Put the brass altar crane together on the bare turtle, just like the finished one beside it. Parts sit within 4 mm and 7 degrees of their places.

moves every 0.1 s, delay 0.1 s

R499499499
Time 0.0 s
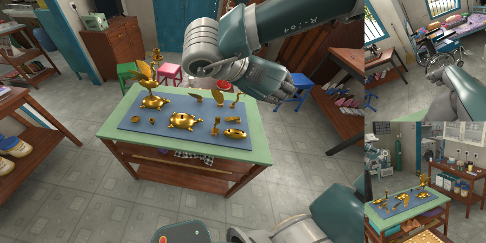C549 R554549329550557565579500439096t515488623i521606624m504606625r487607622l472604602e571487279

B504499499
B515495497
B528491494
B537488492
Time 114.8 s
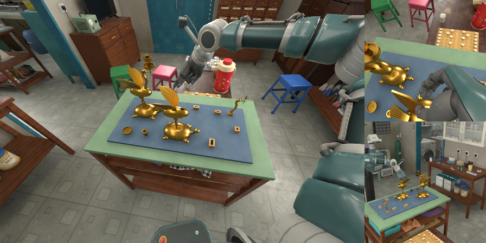C549 R494578368438574474519546587023t515528625i523565626m506566626r490540566l478539560e581521304

Rt499474502i497526502m499481473
Rt500468500i494531499m500479461
Rt500470496i495526496m501492463
Rt501482496i494516496m501497479
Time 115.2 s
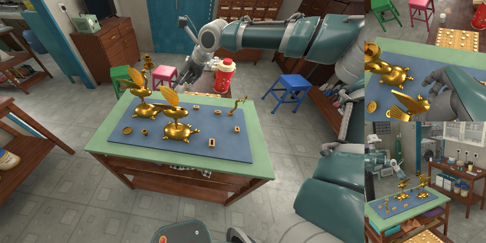C549 R494578368438574474519546587048t514506627i521590628m505546600r490540566l478539560e581521304

Rm500499490
Rm500499494
R500499499t500504501i500499500
R507501501501499497500t500511501i500494502
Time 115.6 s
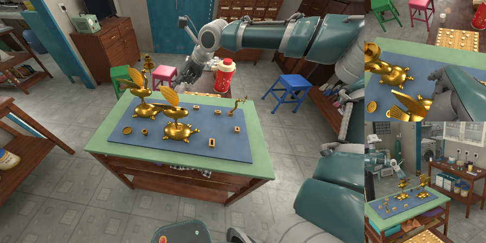C549 R494578369438574474519546587072t515488623i515606624m506543577r490540566l478539560e581521304

R518503504502498493500t500516501i500489502
R531506507503497489500t500513500i500485501
R539510509504497486500t500512500i500488500
R543512509505496485500t500512500i500490499
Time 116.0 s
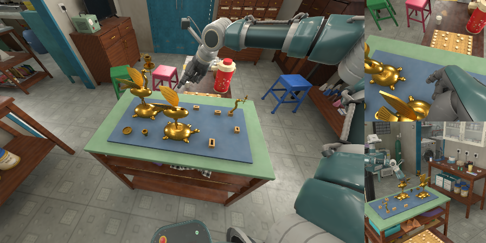C549 R501579370445580474521542588051t516503624i515594626m506543574r490540566l478539560e583521303

R544512509505496484500t500515500i500489500e511508496
R544512510505495483500t500514500i500487500e512514497
R544513510505495483500t500510500i500488500e512514497
R544514510506496484500t500507500i500489500e510509496
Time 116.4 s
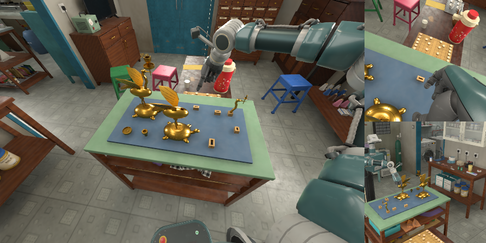C549 R521585375466591478524531592029t515518624i515580625m506543574r490540566l478539560e587524301

R544513509506496484500t500503499i500494499l501500499e511511496
R544513509505496484500t500498500i499500500l501500500e511513496
R545513510505496484500t500499500i500499500
R545514510505496483500t500510498i501489498m500500498r500500499l500501499e510514496
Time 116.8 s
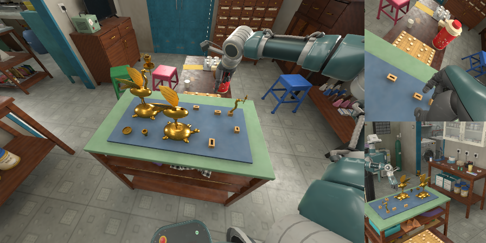C549 R541591380490598483524519595019t515524624i515571625m506543574r490540566l479539559e592529299

R544513509506495483500t500502500i500498500m500501500r500500501l500501500e511516496
R543514509506496484500t500507499i500494499r500500499e510513495
R541515509505496485500t500496501i499504501m500500501r500500501l500500501e509514496
R531517506504497488500e508516497
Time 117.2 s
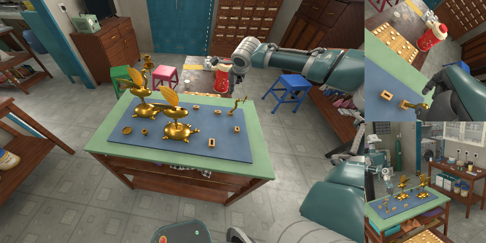C549 R561597384514599491520506598013t515528624i516567625m506544573r490540566l479540559e596534296

R520519502502498493500
R509514499
R502506499
R499500499501500500500
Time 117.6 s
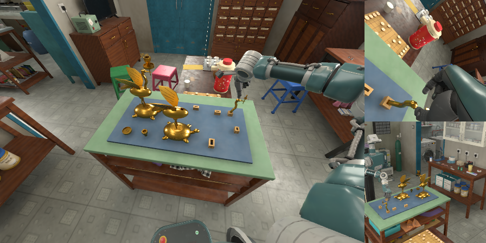C549 R571605386525597494518501598016t515525624i515569625m506544574r490540566l478539560e599539295

hold
hold
R500504498
R501510497
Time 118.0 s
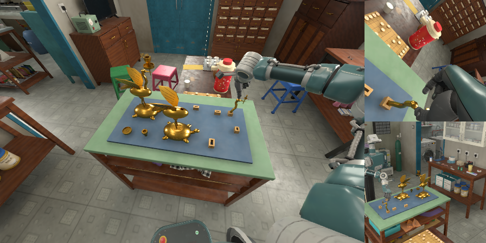C549 R571605386525597495518501598016t515525624i515569625m506544574r490540566l478539560e599539295

R502515496
R503517497
R503516497
R503513498
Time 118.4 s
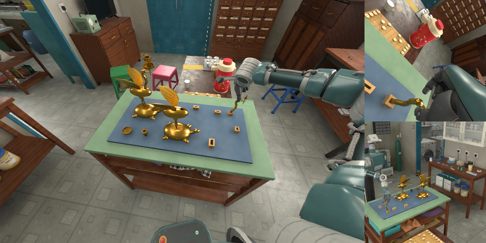C549 R572611386525597495518501598016t515525624i515569625m506544574r490540566l478539560e599541295

R501507498
hold
hold
hold
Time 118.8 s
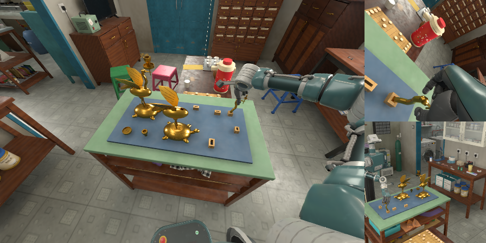C549 R573615385525597495518501598016t515525624i515569625m506544574r490540566l478539560e600543295

hold
Rt500504500i500497500
Rt500505500i500496500
hold
Rt500504500i500496500
Rt500503500i500496500
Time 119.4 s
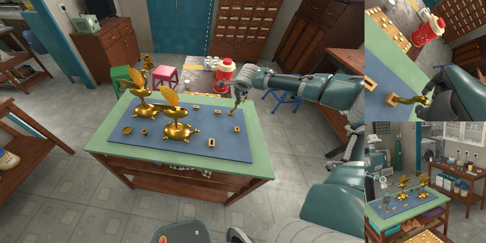C549 R573614385525597495518501598010t515529624i515565625m506543574r490540566l478539560e600543295

Rt500503500i500496500
Rt499504500i500496500
Ri500496500
Rt500504500i501496500
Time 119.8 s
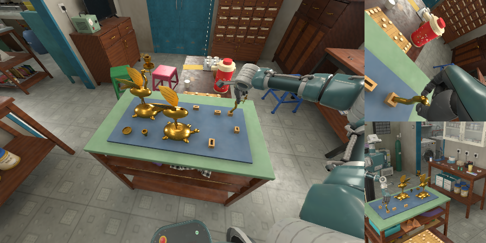C549 R573614385525597495518501598004t515533624i515561625m506543574r490540566l478539560e600543295

Rt500501500i500499500
Rt501505498i501495498m500500499r500500499l501500499
Rt501509497i501491497m500500497r500500497l501500497
R499495499t501510497i502490497
R499482499t501510497m500500497r500500497
R495469497t501511497i502490497m500500497r500500497l501500498e500490498
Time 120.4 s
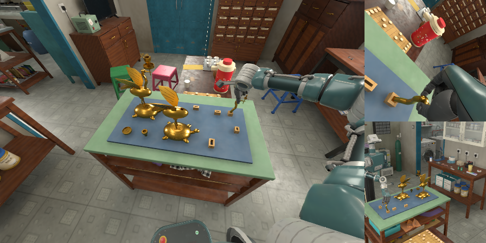C549 R573614385525597495518501598002t515535624i516559625m506544572r490540565l479539558e600543295

R484463491t500512496i501489496m500500497l501500498e498486499
R471463486500500499500i501488496m500500497r500500497l500500498e495484501
R461468482500500498500t501513496i501487495m500500497r500500497l500500498e490485506
R456473480500500498500i502487495m500500497l500500498e487486509
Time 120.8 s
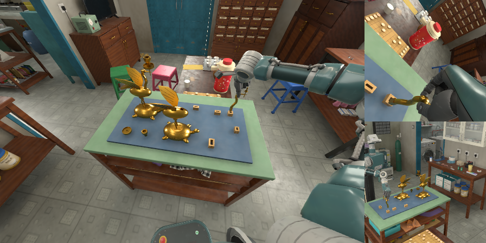C549 R567601383526597495518500598001t515535624i516559625m506544568r490540561l479539555e599537294

R455476479500500498500m500500497r500501497l500501498e485485510
R455476479499500498500m500500497l500501498e482485512
R455476479499500498500e479483512
R455476480500500498500e477482512
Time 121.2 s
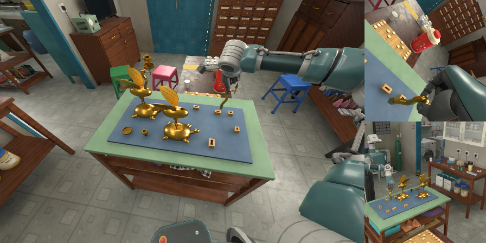C549 R552592376528596495518500598001t515535624i516558625m506544565r490540558l479540553e594531298

R455476479500500498500t502513496m500501499r500501499l500501499e475482512
R455475479e473482512
R455476479499500498500e471482511
R455476480r499501499e468482511
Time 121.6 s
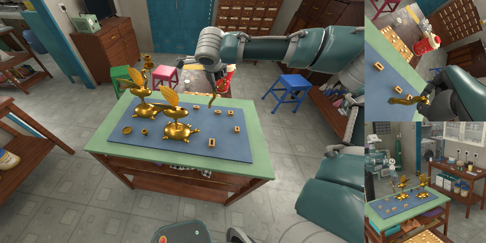C549 R533582368531595495518499598001t515535624i516558625m507544563r490541557l478541552e584523303

R455476479500500498500e466482510
R455476479500500498500e465482508
R456476480500500498500e464483506
R460480482e466486504
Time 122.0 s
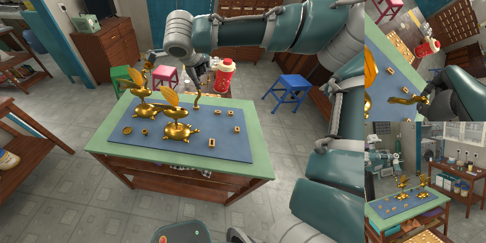C549 R512571358534594495517499598002t515535624i516558625m507545563r490542556l478542551e570515307

R469490485500500499500e473492504
R480499490e482497504
R490502495
hold
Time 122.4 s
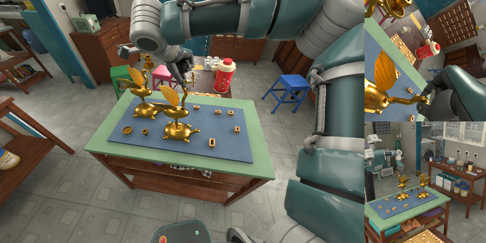C549 R500566353535593495517499598002t515535624i516558625m507545563r490542556l478542551e558510309

hold
hold
hold
R499499499500501500500
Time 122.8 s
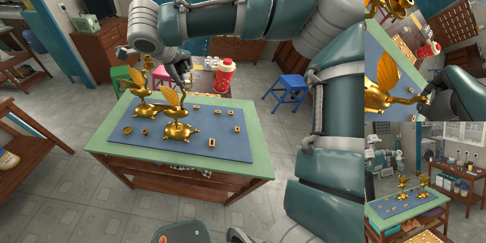C549 R499567352535593494517499598002t515535624i516558625m507545563r490542556l478542551e558510309

R499500500500503500500
R499501500500504500500
R499503499
R500505499
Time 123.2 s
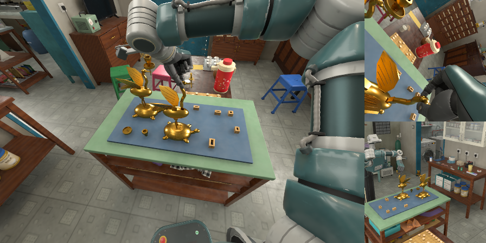C549 R499567353535594493521500598002t515535624i516558625m507545563r490542556l478542551e557511309

R500505498
R500505498
R499505499
R499505499
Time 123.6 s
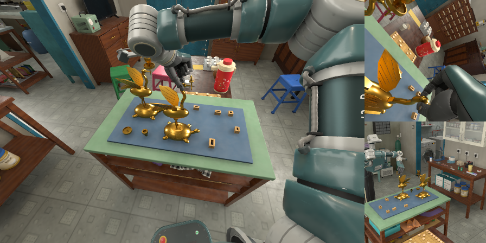C549 R499569353535593493521500598002t515535624i516558625m507545563r490542556l478542551e557512310

R499505499
R500505498
R500505498
R500505498t503514496i502488496r500501500
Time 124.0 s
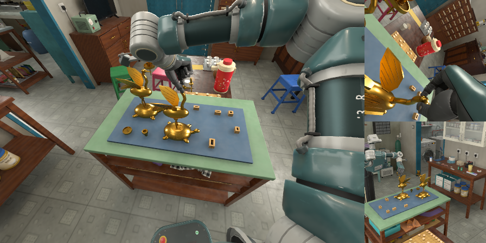C549 R499572353535593493521500598002t515535624i516558625m507545563r490542556l478542551e557513311

R499505499
R499505499
R499504498
R500504498
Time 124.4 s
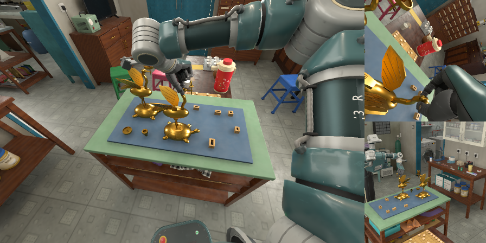C549 R499574353535593493521500598001t516536624i516559625m507545563r490543556l478542551e557514311

hold
hold
hold
hold
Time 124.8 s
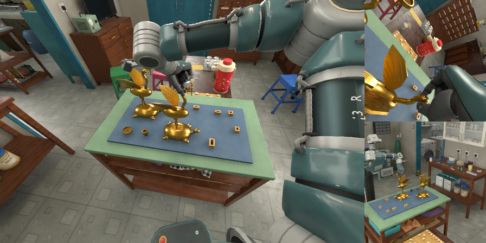C549 R500575353535594493521499598001t515536624i516559625m507545563r490543556l478542551e557515312

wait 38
Rt501506498i501493498
Rt500499500i500499500
Ri500501500
Rt500499500i500502500
R499500499t501499500i500502500
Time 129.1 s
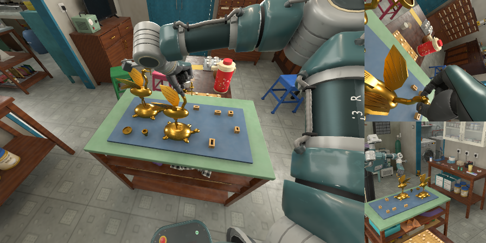C549 R499575353535594493521500598003t515534624i516560626m507545563r490543556l478542551e557515312

Rt500497500i499503500
Rt500491500i499508500m500498503r500499502l500499501
Rt500486500i500513500m500497505r500498506l501498505
Rt500482500i500517500m500500506r500499505l500499504
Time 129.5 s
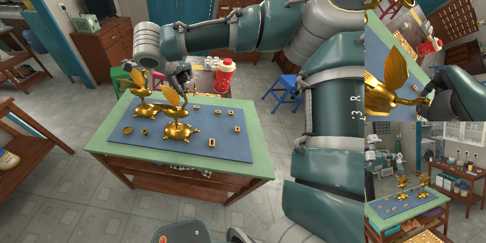C549 R499576353535593493521500598008t515531624i515564626m507544563r490543557l478541551e557515312

Rt500482500i500518500m500500506r500499503l500499503
Ri500512500m500501506r500500502l500500502
Rr500500502
Rm500500503r500501503l501500502
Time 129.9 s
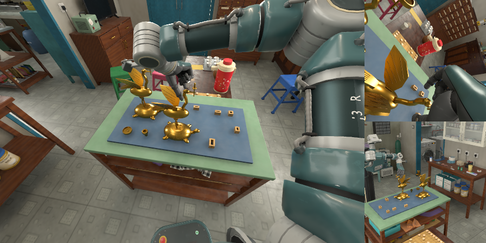C549 R499576353535593493521500598038t515511625i515584626m507543571r490541562l478540556e557515312

Rr500500502
Rr500500502l500500502
Rl500500502
Rr500499501
Rr500499501
R497495499
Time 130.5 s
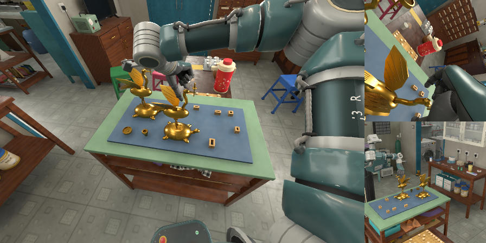C549 R499575353535594493521500598041t515508624i515585626m507543574r490541565l478540559e557515312

R494486499
R492475500e492488495
R492465500
R494459499
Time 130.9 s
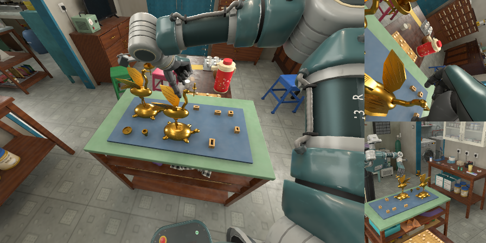C549 R498570353535594493521500598041t515508624i515585626m507543574r490540566l478540559e555512310

R497458499e495478486
R499461499e494475483
R499465499
R499476499
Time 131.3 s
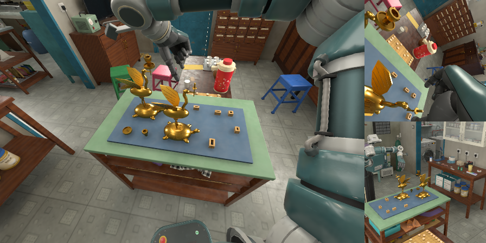C549 R497553353535594493521500598041t515508624i515585626m507543574r490540566l478540559e553503305

R500489499
hold
hold
hold
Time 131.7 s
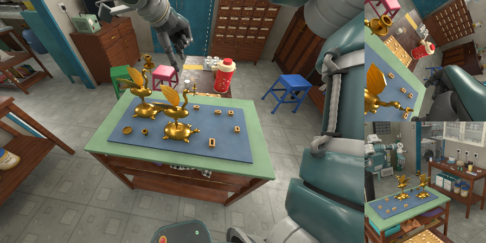C549 R497547353535594493521500598041t515508624i515585626m507543574r490540566l478540559e553501303

R498500499
R493504499502500500500
R483511500503499502500e492509509
R472519499504497504500e488517516
R461527498505495506500e484525521
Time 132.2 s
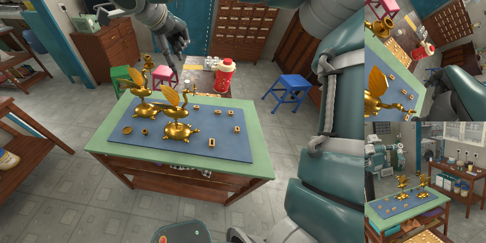C549 R494549354534594495521498598041t515508624i515585626m507543574r490540566l478540559e551502305

R452532495506494509500e480531523
R445534491506494513500e478538524
R440534485505494517500e476544524
R438533480504495520500e476549522
